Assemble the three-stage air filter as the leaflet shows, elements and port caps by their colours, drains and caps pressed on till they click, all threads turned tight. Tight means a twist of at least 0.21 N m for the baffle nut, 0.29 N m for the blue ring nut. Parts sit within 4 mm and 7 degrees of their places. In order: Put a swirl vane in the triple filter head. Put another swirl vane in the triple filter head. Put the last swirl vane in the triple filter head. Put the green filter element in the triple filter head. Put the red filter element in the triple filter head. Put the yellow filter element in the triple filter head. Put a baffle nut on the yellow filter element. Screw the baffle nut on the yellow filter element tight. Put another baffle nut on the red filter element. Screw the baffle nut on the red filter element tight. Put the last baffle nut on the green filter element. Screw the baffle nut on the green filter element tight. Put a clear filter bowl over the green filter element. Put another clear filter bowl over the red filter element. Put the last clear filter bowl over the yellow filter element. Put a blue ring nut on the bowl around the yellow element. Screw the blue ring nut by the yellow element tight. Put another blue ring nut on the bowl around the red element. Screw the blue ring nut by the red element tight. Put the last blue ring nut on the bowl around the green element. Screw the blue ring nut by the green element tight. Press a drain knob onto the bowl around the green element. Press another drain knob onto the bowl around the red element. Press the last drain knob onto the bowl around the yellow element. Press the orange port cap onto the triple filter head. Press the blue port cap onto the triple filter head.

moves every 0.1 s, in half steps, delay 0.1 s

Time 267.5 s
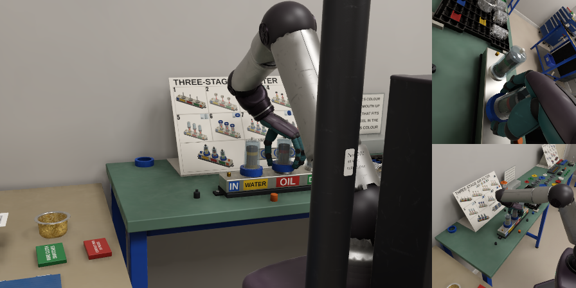C513 R548587556500600501595500469051t514514624i521579625m504580625r488575621l473576609e533505479

R505500496498628501500
R505500496498606501500i499489499
R505500496498574501500t501510499i500495499m500497499
R504500495498540501500t500499500i500501500m500501500
R504502495498512501500t500497500i500502500m500502500r500503500l500503500
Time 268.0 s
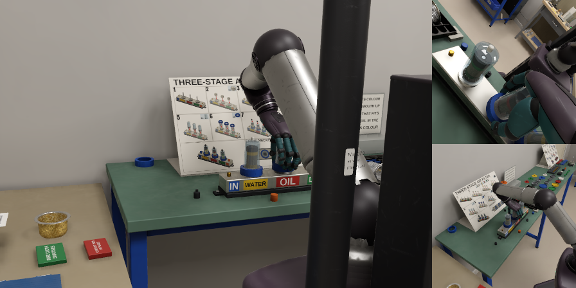C513 R549587555500600500555500417052t513512624i521579625m504581625r488575621l473576609e533515491

R502500496498496501500t501496500i500505500m500504500r500505500l500505500
R502498499500476500500t502495500i500507500m500506500r500511500l501510500e503490490
R500492500500456500500i500505500m500504500
R500492500500426500500t501498500
R498494501500396500500l500501500
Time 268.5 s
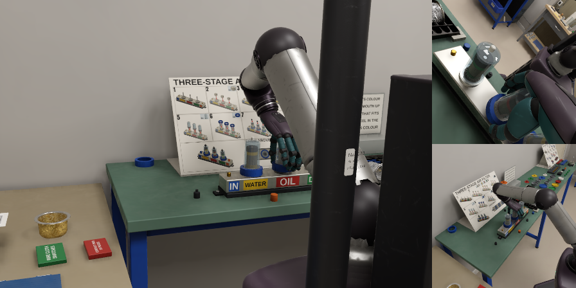C513 R549587555500600500570500429065t515506624i521586625m504586625r488586621l473586609e533512488

R498496501500374500500t500501500r500501500l499501500
R497496500500362500500
R496496501500356500500l499502500
R494498499502352499500
R494498499502352499500l500501500
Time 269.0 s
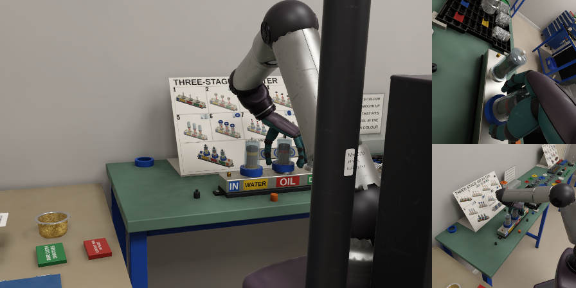C513 R548586556499600500599501513064t515507624i521586625m504586625r488586621l472589609e537499470

R495498496502352499500
R495498494502358499500
R495498494502364499500
R497498492501376502500
R499498496501392502500
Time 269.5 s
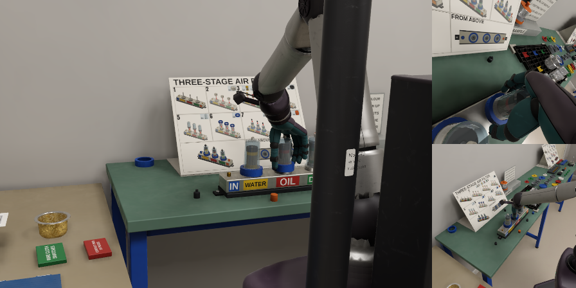C513 R547587555500600498546502589064t515507624i521586625m504586625r488586621l472589609e551491455

R502496496503406500500
R503496498504418502500
R504496499504422502500
R504496499504424502500
R504496499503422500500
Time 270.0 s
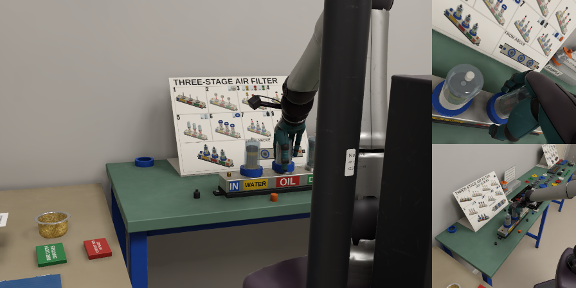C513 R547587554501600499487501599064t515507624i521586625m504586625r488586621l472589609e561490453

R504496499501416502500
R503496498501404502500e582518538
R503496498501392504500
R503494498501378504500
R503494498501366504500
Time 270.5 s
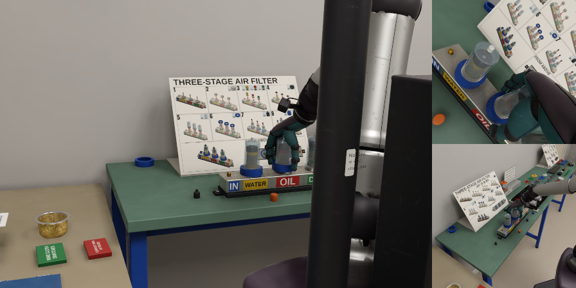C513 R547587554502600499428502570064t515507624i521586625m504586625r488586621l472589609e577493460

R505496496501358504500
R508500497500360503500t500506500i500494500m500495500r500495500l500495500
R509502498498378504500
R509504498497404502500t500506500m500495500r500495500l500495500
R506502498498440501500t500499500i500495500m500495500r500495500l500496500
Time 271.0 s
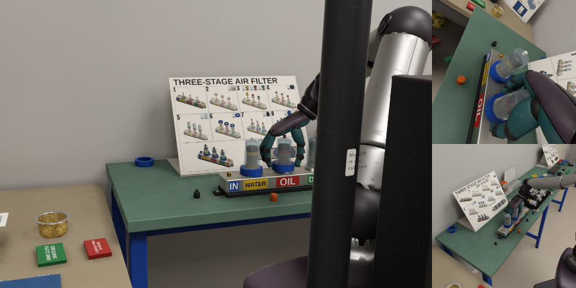C513 R548587554500600501401500489055t515512624i521581625m504582625r488582621l472584609e590506479

Rt500499500i500499500m500495500r500495500l500495500
Rt500502500m500499500r500495500l500495500
Rt500511500i499495500m500498500
Rt501519498i499491499m500496499
Rt501522497i499488499m500494499
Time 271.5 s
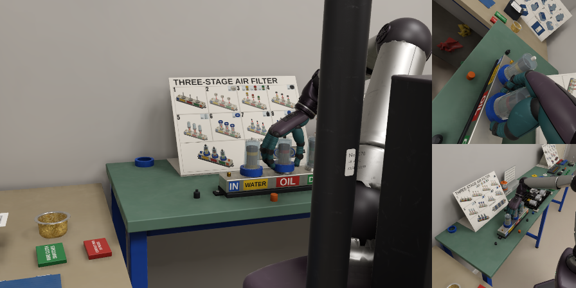C513 R548587554500600501403500476052t515514624i521580625m504581626r488576621l472578609e591508482

R500500497m501493498
Rt501521496i500486498m501491498r500498500l500498500
R498500497
R496500495
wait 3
R498500497500522500500t501527495i499486498m501491499
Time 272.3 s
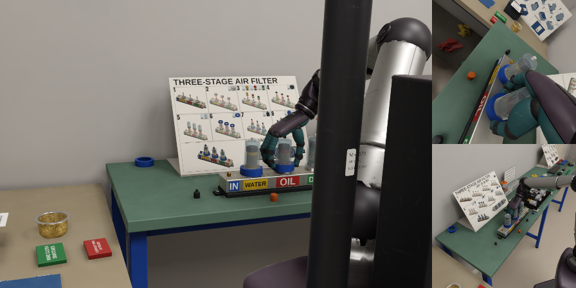C513 R548587554500600500403500476051t515514624i521579625m504580625r488574621l472576609e590508482

R498500497500548500500t503538489i499479496m501488497
R496500498500586500500t503540488
R494500499500616500500t504541488i499478496m500486497r500498500l500499500
R494500499500636500500i499478495
R496500501500644500500r500495499
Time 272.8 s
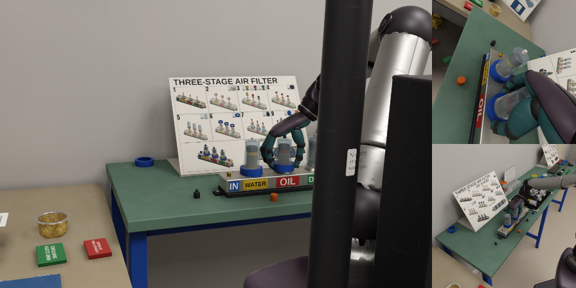C513 R547587554500600499403501522049t515514624i522578625m504580625r488574621l472575609e585499469

R498500501503638500500
R498502501503628500500
R501502502503614500500t505542487
R501500502503600500500
R501500502503588500500
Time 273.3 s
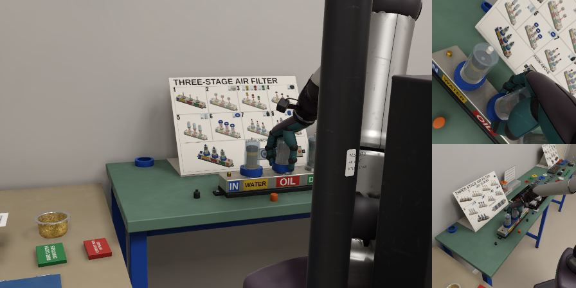C513 R546587554500600499456501590049t514514624i523578625m503580625r487573621l472575609e568491455

R500500500503582500500
R500500500503580500500
R501500502500580500500
R503500500500582500500
R504500502502594499500
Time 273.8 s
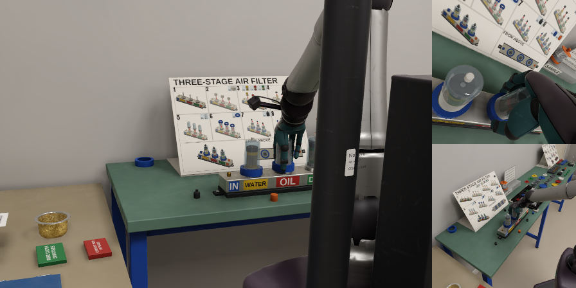C513 R546587555499600499511501599049t515515624i523578625m503580625r487573621l472575609e556490452

R504500502502608499500
R506500501502622496500
R506500501502634496500
R507500499500642497500e420544580
R507500499500648497500
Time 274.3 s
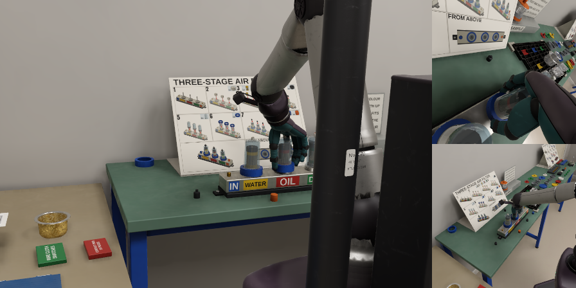C513 R547587555499600500577501563049t516515624i523578625m503580625r487572621l472575609e542494461

R508500497499650498500
R508500497499650498500
R508500494499650498500
R507500492499650498500
R505500494497638500500e497572598
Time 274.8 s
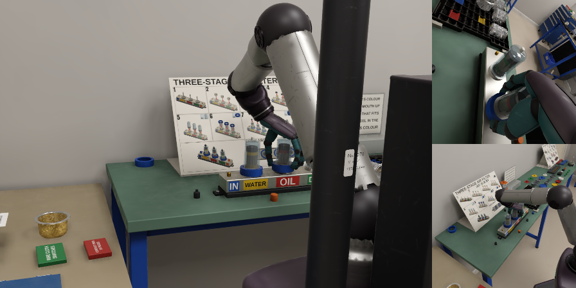C513 R548587556500600501594501467049t517515624i523578625m503580625r487572621l472575609e530508480

R504500492497618500500
R505500494498586501500t500524495i498487498m501492498r500498500
Rt500502500i500499500m500499500r500499500
R504500495498518501500t500498500i500502500m500502500r500502500l500502500
R502500496498498501500t500497500i501504500m500505500r500505500l500505500
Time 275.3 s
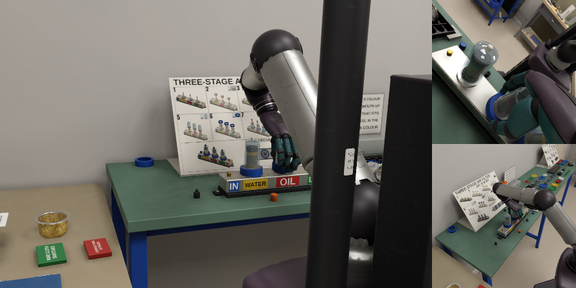C513 R548587555500600501555500417052t517512625i523578625m504580625r487571621l472575609e532515491

R500498497498480501500t500492499i500510500m500510500r500513500l500512500
R500496500500460500500t499493499i499508500m500507500r500513500l500512500
R500494500500434500500t498495500i498504500m500502500
R498494501500402500500t498501500
R498496501500378500500i499499500
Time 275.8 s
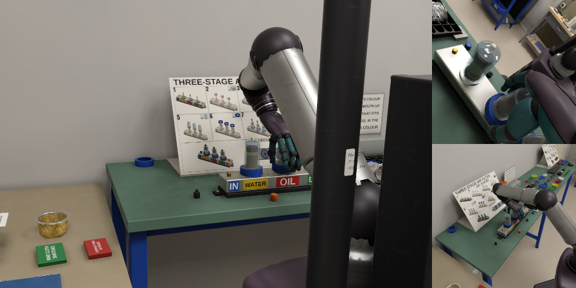C513 R548587555500600500573500432068t516504624i522587625m504587625r487585621l472589609e531511485

R497496502502362499500t500503500
R496498501502356499500r500501501
R494498499502352499500
R493498498502352499500
R495498496502352499500t500501500
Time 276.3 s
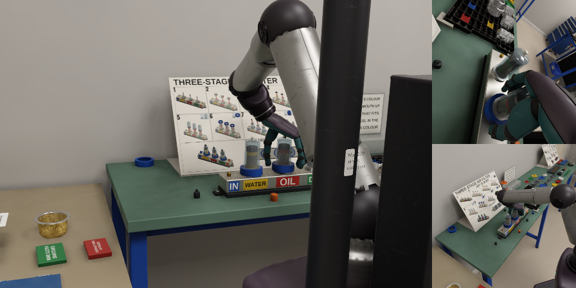C513 R548587556499600500598501519065t515507624i521587625m504586625r487587622l472589609e537497466

R495498496502358499500
R496498495502368499500
R498498494502378499500
R498498494503392500500
R502496496503406500500
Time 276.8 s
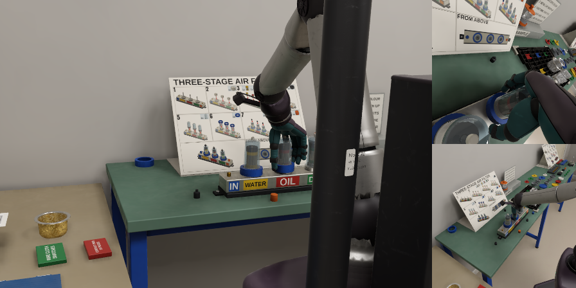C513 R546587555500600498543501590064t515507624i521587625m504586625r487587622l472589609e552490453

R503496498504416502500
R504496499503422500500
R504496499501424502500
R504496499501424502500
R504496499502420503500
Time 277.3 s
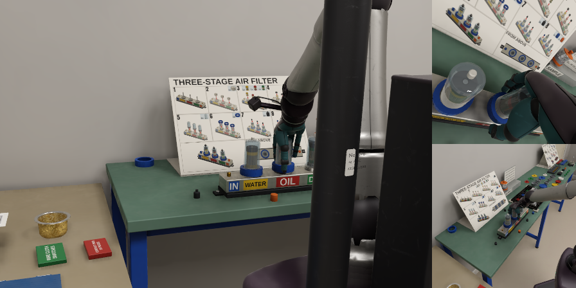C513 R546588554501600498486502599064t515507624i521587625m504586625r487587622l472589609e562490453

R502494499502408503500
R502494499502398503500e583522545
R502494499501384504500
R503494498501370504500
R505496496499360506500
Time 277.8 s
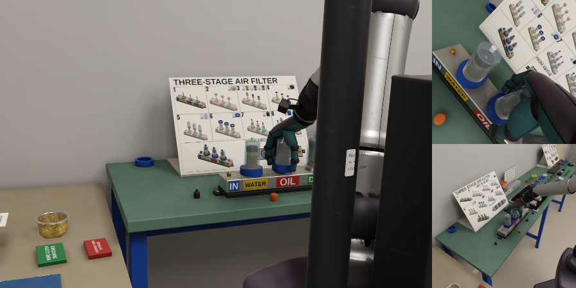C513 R547587554502600499427502569064t515507624i521587625m504586625r487587622l472589609e577494462

R506498498499356506500t500504500i500497500m500497500r500498500l500499500
R508500497498370504500t500506500i500495500m500495500r500496500l500496500
R509502498500392503500t500506500i500495500m500495500r500496500
R506502498498426501500t499500500i500495500m500495500r500495500l500496500
Ri500495500m500495500r500495500l500496500
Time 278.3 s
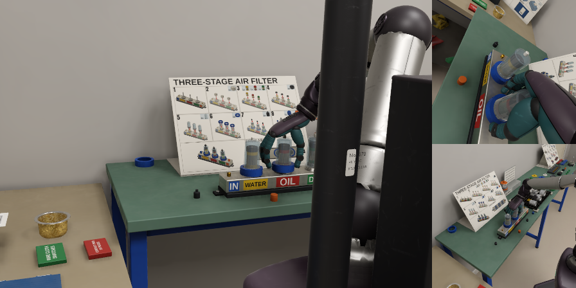C513 R547587554500600501401500488056t516511624i521582625m504582625r487583622l472585609e588506480

Ri500495500m500495500r500495500l500496500
Ri500495500m500499500r500495500l500496500
Rt500511500m501498499r500494500l500494500
Rt501527496i500489498m501494498
Rt503540490i500482496m501489497
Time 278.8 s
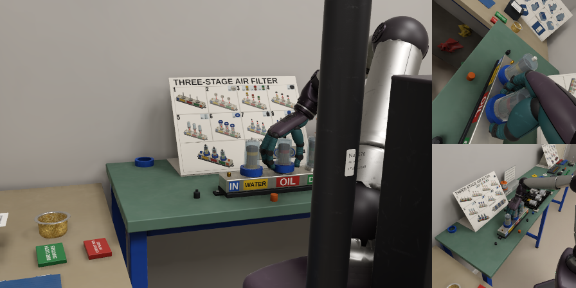C513 R547587554500600500403500476052t515511624i521578626m504579625r487575622l472578609e589508482

Rt503540489i499479495m500487497
R500498497500506500500t503540489i499477495m500485497r500498500l500497500
R498498497500526500500t502539489m501484497
R496500498500554500500
R496500498500592500500m501485496r501494498
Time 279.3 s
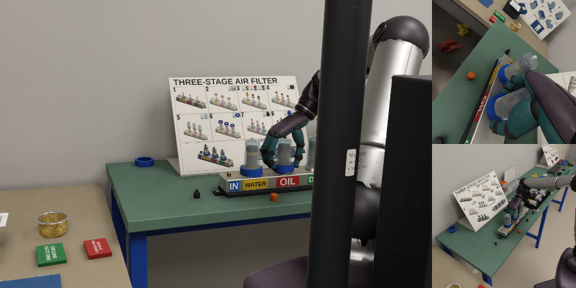C513 R548587554500600500401500483049t516514624i522577625m504579626r487573622l472573609e588506479

R497500500500620500500
R497500500502638499500
R498500501502642499500
R500500500503632500500t503541488
R500500500503622500500
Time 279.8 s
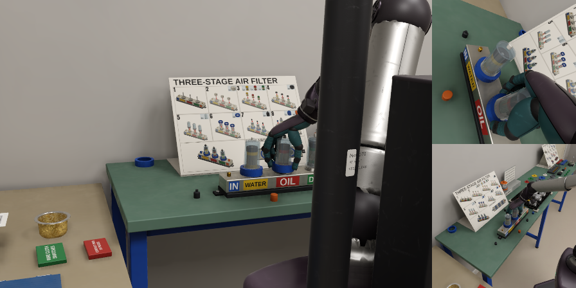C513 R547588554501600499421501561049t516513624i522576625m504578625r488571621l472573609e576494461

R502500499503608500500
R502500499503596500500
R502500499503586500500
R502500499502580499500
R502500499500578500500
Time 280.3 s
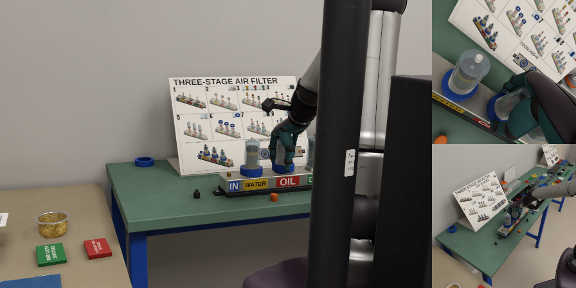C513 R546588555500600499480501598049t516514624i522577625m504579625r488572621l472573609e562490453

R502500499500578500500
R502500499502582499500
R504500499500594497500t503539488i498477494m501484496r500496500
R504500499500608497500
R506500501499622496500
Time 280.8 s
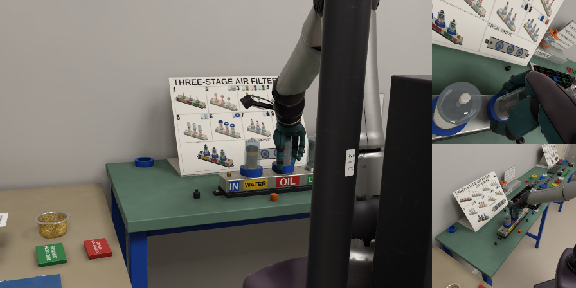C513 R547588555498600499536501593049t516515624i522578625m504580625r487572622l472573609e550491454

R507500499499636496500
R507500499499644496500
R506500498499648496500t501539488r501498500
R506500495499650496500e426568600
R505500494499650498500r501500500
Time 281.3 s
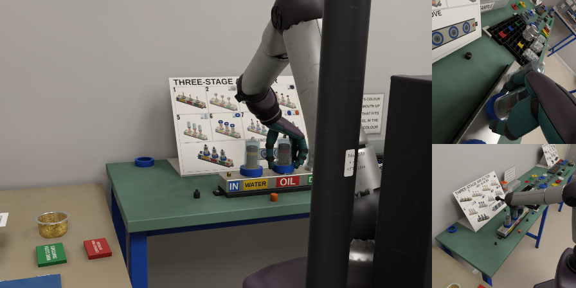C513 R548588556499600501597501526049t517514624i521578625m504579625r487571622l472573609e533500468

R505500494499648498500
R505500494497648500500
R504500492497636500500t500540488r500497499
R502500493497614500500
R502500493497580500500t499521496i499488498m500492498r500499500
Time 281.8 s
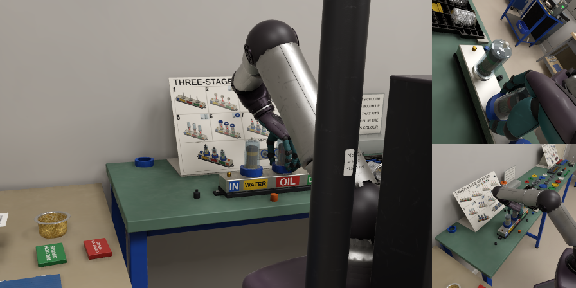C513 R548588555500600501574501432049t517514624i522577625m504579625r488571622l472573609e529514488

Rt501500500i500501500m500500501r500501500
R501498494498514501500t500498500i500502500m500502500r500503500l500502500
R500500497498496501500t501497500i500505500m500505500r500505500l500505500
R499498498498478501500t499491499i500510500m500510499r500514500l500514500
R500496500498458501500t498493500m500507500r500513500l501511500
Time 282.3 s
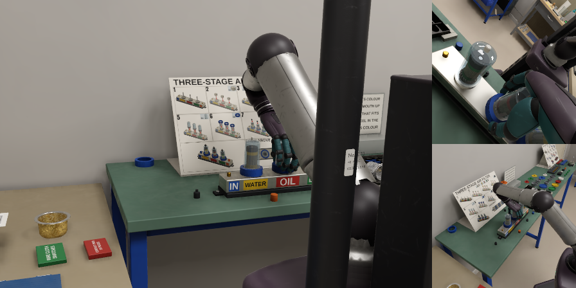C513 R548588555500600500556500417057t518510624i522581625m504582626r488575622l472576610e529516490

R500494500500428500500t497496500i500504500m500503500
R498494501501398502500t498502500m500499500l501503500
R498496501500374500500i499498500l500503500
R498496501500360500500t500503500e525424402
R496496501502354499500
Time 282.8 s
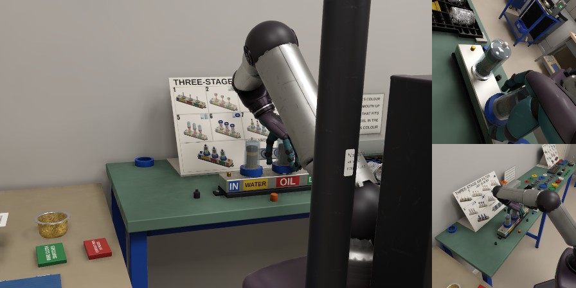C513 R548587555499600500592501462066t515506624i521586625m504586625r488587622l473589609e529506477

R494498499502352499500
R493498498502352499500l500501500
R495498496502352499500
R495498496502358499500
R496498495502368499500
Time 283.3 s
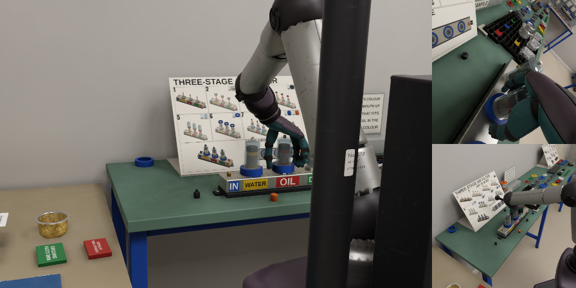C513 R547587555500600499581501558064t515507624i521586625m504586625r488587622l473589609e543493459

R496498495503378500500
R498498494503394500500
R502496496503406500500
R503496498503416500500
R504496499503422500500
